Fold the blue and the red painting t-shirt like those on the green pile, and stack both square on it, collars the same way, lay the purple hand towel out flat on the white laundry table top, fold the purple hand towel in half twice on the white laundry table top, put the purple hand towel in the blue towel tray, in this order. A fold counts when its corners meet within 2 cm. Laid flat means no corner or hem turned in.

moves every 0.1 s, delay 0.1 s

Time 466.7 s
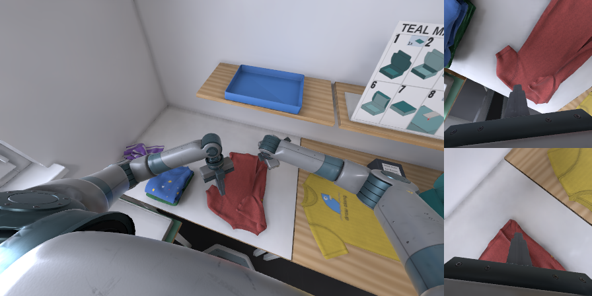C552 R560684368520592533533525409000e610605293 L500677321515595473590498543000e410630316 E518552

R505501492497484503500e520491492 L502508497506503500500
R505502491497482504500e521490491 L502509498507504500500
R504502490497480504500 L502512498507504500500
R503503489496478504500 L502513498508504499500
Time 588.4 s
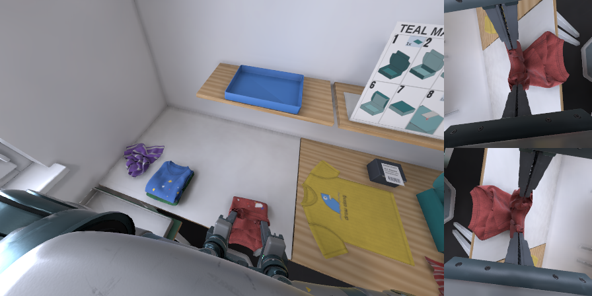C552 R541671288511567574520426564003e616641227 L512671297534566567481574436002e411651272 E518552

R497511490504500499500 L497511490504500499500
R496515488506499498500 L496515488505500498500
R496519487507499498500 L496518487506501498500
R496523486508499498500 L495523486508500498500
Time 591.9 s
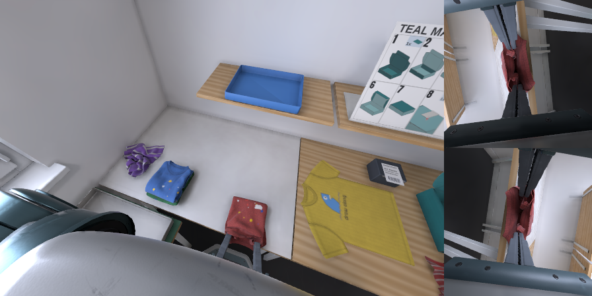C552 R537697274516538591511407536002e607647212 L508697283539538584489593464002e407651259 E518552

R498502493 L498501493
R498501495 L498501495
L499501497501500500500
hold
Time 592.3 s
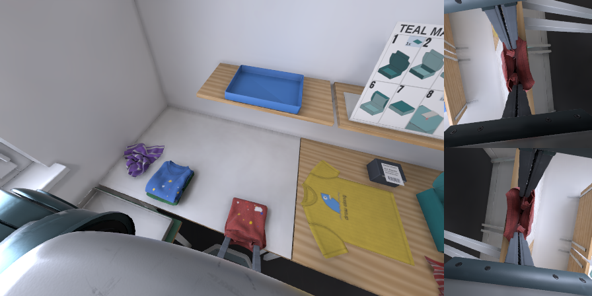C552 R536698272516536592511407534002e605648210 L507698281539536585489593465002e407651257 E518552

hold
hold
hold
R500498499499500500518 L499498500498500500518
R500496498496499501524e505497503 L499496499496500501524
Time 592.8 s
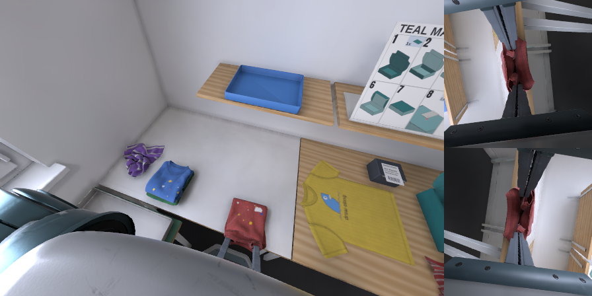C552 R536698272516536592511407534002e605648210 L507698280539535585489593466002e407651257 E518552

R499495495493499502500e508496502 L499494497492500502500
R498494493490499503504e509495501 L498494494490500503528
R497495491490500503500e506497498 L497494492490500503500
R497496491492500503500 L497496491492500503500
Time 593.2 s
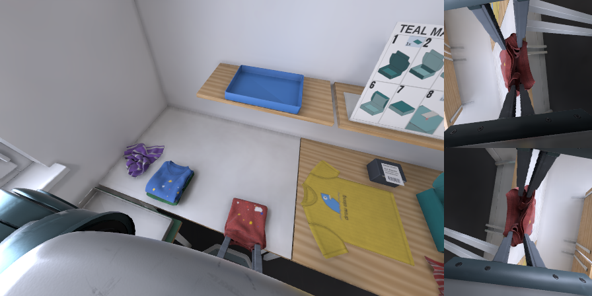C552 R536697270515542589512410541030e607647211 L507697279538542582488590459025e405651257 E518552

R498498493 L498497493
R499499496 L498498496498500501500
R499499499499500500500 L499499498
hold
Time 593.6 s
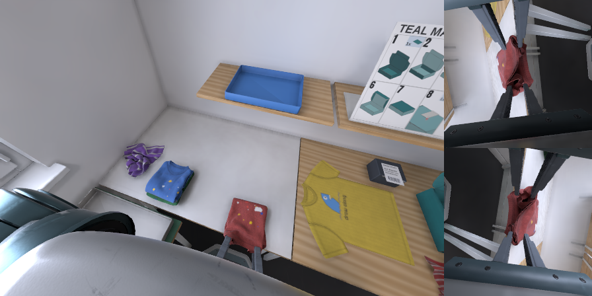C552 R535696268514549586514413547030e609646210 L506696277537549579485587453030e404650256 E518552

hold
hold
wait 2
R499500498499500500500 L499500498499500500500
R498501495498500501500 L499501496497500501500
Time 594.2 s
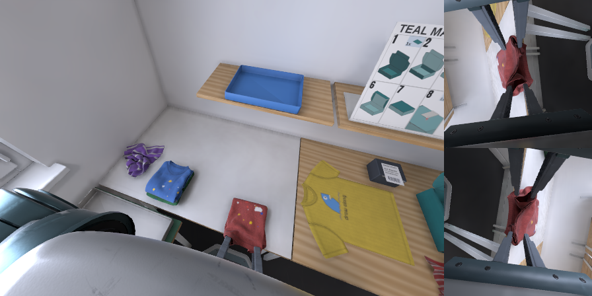C552 R535696268514550586514413548030e608646210 L506696277537549579485587453030e404650256 E518552

R496502492495500502500 L498503492495500501500
R495503489493501503530 L497504489493500502530
R495505488492501503500 L496506487492500502500
R495507488493500502540 L495507487492500502540e498499499
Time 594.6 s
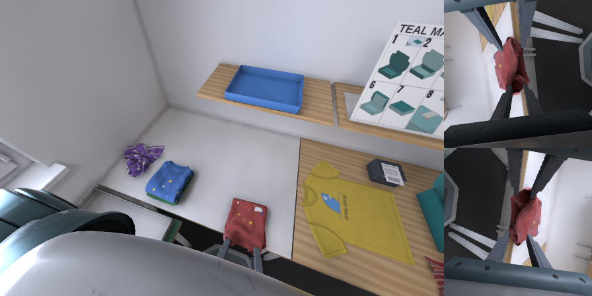C552 R534697266513555583516417553060e608646209 L506697274536555576484584447044e403650255 E518552

R496510491495500501535 L496510491494500502536
R498510495 L498510495
R499508498 L499508499
hold
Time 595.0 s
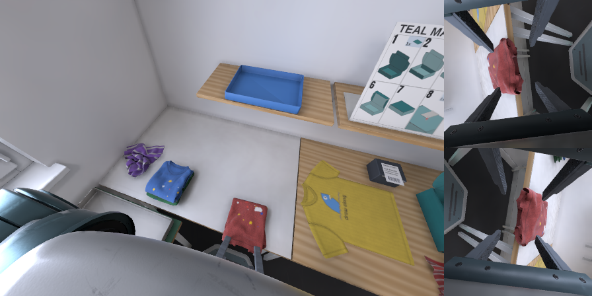C552 R533700263512559580518420557095e608646208 L505700272535560572482580442095e403650255 E518552

hold
hold
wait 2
R500500504502500500497 L502500503502500499497
R501501508504500499500 L503501507505500499500
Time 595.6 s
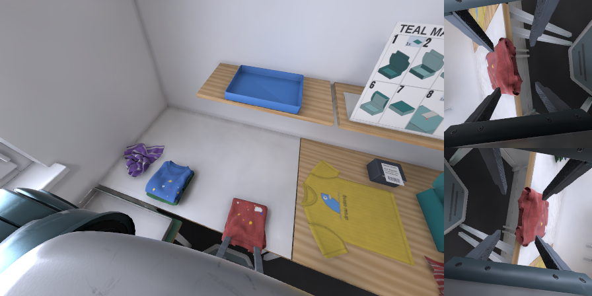C552 R533701263512559579518420557095e608646207 L504701272535560572482580442095e403650255 E518552

R502502514508499498500e498502509 L506501512508500498500
R504502517510499497497 L507502515511500497497
R504503517513499496500 L507502516513500496500
R504503516515500496497 L506503514515501495497
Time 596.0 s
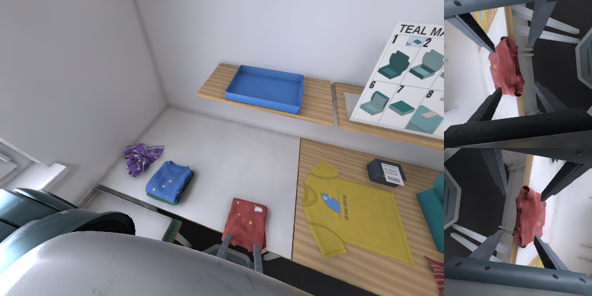C552 R533701267513553584516416551089e607647210 L506701275536554576484584448089e405651256 E518552

R503502512515500496500 L504502511515501495500
R503501508513500496500 L503502508514500495500
R502501505510500496500 L501501506511500496500
R501501503508500497500 L501501503508500498500
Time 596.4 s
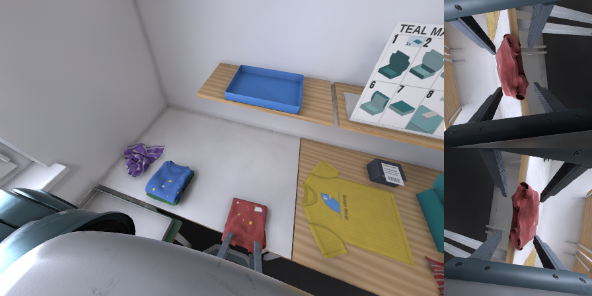C552 R535702271515538591512408536086e604648210 L508702279539538584489592464086e408652256 E518552

L500500501505500499500
L500500500
hold
hold
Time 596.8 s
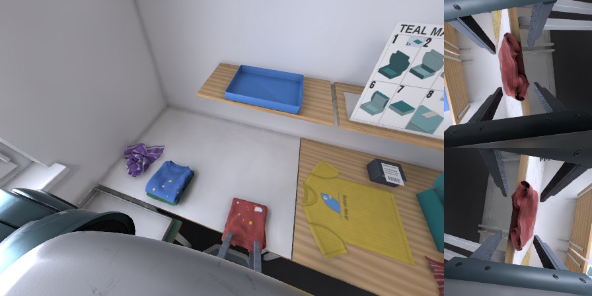C552 R535703272516531594509405530086e602649210 L508702280540530587491595471086e409652255 E518552

hold
R500499500501501500485 L500499501500500500485
R500498501502501499471 L500498501501500499470
R500497501 L500498502
R501498502501500499485 L500498502501500499487
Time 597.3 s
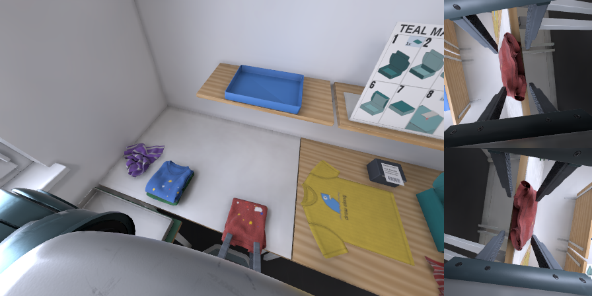C552 R535702272516530594509405529058e602649210 L508702281540530587491595471056e409652255 E518552

R501498502 L501498502
R501498502501500500486 L501498502500500500490e502500505
R501498502 L501498502500500500490
R501498501500500500490 L500498502500500500490
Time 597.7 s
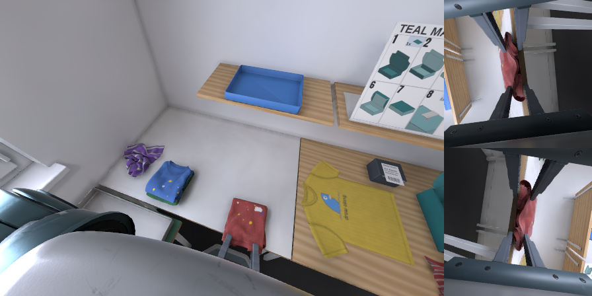C552 R535702273517529594509404528029e602649211 L508702281540529587492596472033e410652256 E518552

R500498502500500500490e501500505 L500498502500500500490
R500498501500500500491 L500499502500500500490
R500498502500500500491 L500499502500500500490
R501498501500500500495 L500498502500500500493
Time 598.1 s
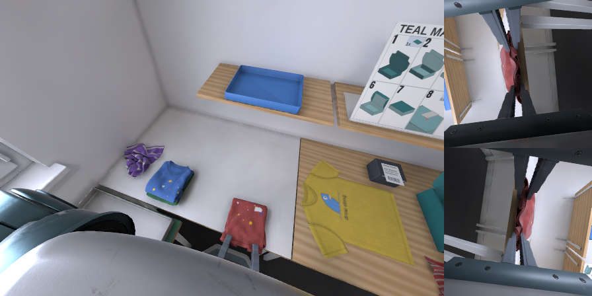C552 R536701274517529594509404528010e602649212 L508701282540529587492596472013e410652257 E518552

R501499501500500500495 L500498501500500500493
R500499500
L500500500
hold
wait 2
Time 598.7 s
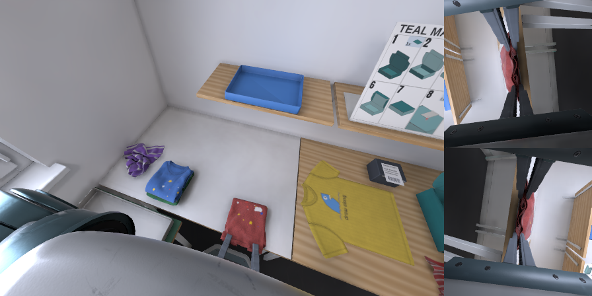C552 R536701274517529594509404528006e603649212 L509701283540529587492596472007e410652258 E518552

R500499500499500500500 L500498500499500501500
R500498501497500501500 L500497500497500501500
R500497501496500501500 L500497500496500501500
R500496501495500502500 L500497500495500501500
R500496501495500502500 L501496501495500502500
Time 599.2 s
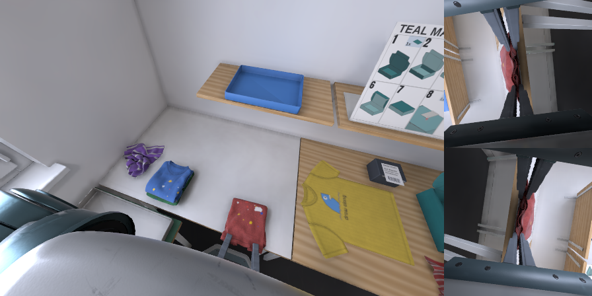C552 R536701274516532593510405530006e603649212 L509701283539532586491595469007e409652258 E518552

R500495502495500502500 L501496501495500502500
R500495502495500502500 L501495502495500502500
R500495502494500502500 L500495502494500502500
R501495502493500502500 L500494502493500502500
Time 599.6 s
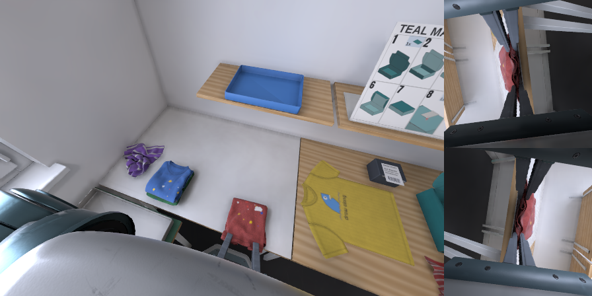C552 R536699275516538591512408536006e606648212 L509699283539538584489592464007e408652258 E518552

R501494502492500502500 L500494502492500502500
R501494503491500502500 L501493503491500503500
R501493504491500503500 L501493503491500503500
R501492504490500503500 L502492504490500503500
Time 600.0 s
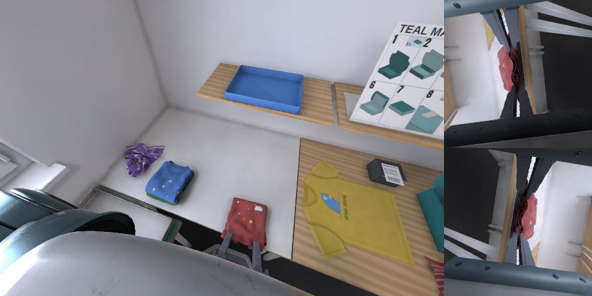C552 R536698276515546587514411544006e608646213 L509698284538546580486588455007e406651260 E518552

R501491504489500504500e511494510 L501491504489500503500
R502491505488500504500 L502490505488500504500
R502490506487500504500 L502490506487500504500
R502490507486500504500 L502490507487500504500e505501515
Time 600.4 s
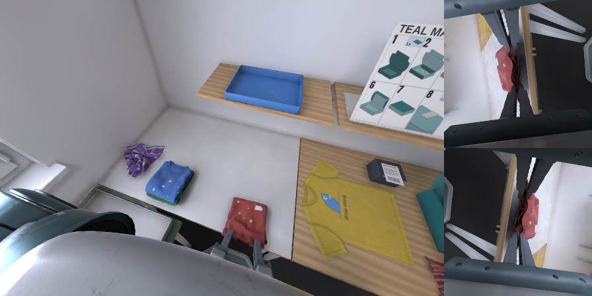C552 R537695277513557581517418555006e612645216 L510695286536558574483581445007e405651262 E518552

R502489507486500505500 L502489508486500504500
R503489509485500505500 L502489509485500505500
R503488510485500505500 L503488510484500505500
R503487511484500505500 L504487511484500505500
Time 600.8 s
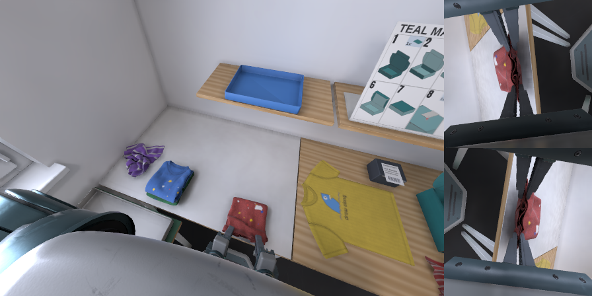C552 R538692280509570570521430568006e615643220 L510692288532570563479571432007e407651267 E518552

R504485512484500505500 L505485512484500505500
R504483513483500505500e509490532 L505484513483500506500
R505482514483500505500e509488535 L505482514483500506500
R505480517483500506500 L506480517483500506500
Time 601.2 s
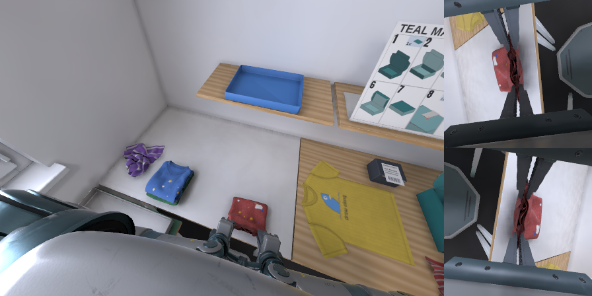C552 R539687284505583556525445580006e618640228 L512687292528583549475555420007e412651274 E518552

R506478520482500506500 L507478520483500505500
R507476523482500506500 L508475523483500505500
R508474524483500505500 L508474524483500505500
R508473524484500505500 L508473524483500505500
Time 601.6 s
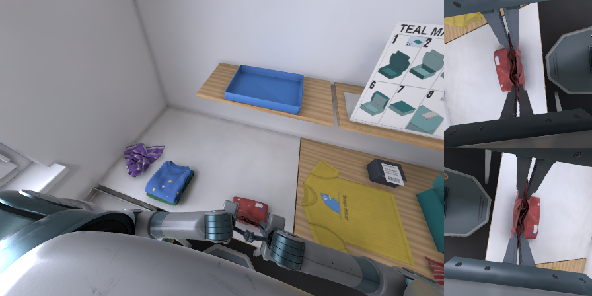C552 R541681290499592538528464589006e621635241 L514681299522592531472536411007e421651283 E518552

R508473524484500505500 L508473524484500505500e532486550
R507472524486500504500 L508472524487500505500e525474566
R507471525489500504500e508475538 L508471526489501504500e519466572
R507470526491501503500e511468540 L507470527491501503500e514462568
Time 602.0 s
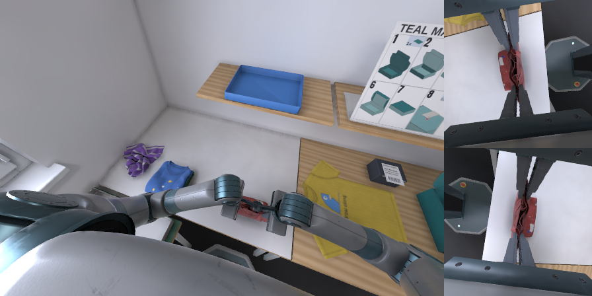C552 R544672299494598521529482594006e623629253 L517672307517598513471518406007e431647298 E518552

R507469526492501503500e514462540 L507469527492501503500e511460561
R506469523492501503500e514459538 L507469524493501502500e509459554
R506469520493501502500e511463532 L506470521493501502500e508461547
R505471516494501502500e509466527 L504472517494500502500e505463541
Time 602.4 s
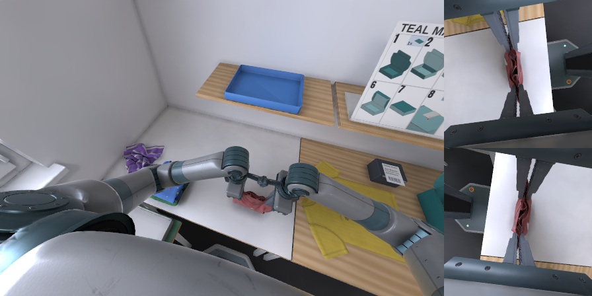C552 R546662307491599511531492595006e627617266 L520662316514599504469508405007e436635319 E518552

R503472514e509467524 L503472514495500501500e504465536
R502474511498500501500e507470520 L503474511e502465533
R502475509 L502475509e501466530
R502476507499500500500 L502476508499500500500e500466528
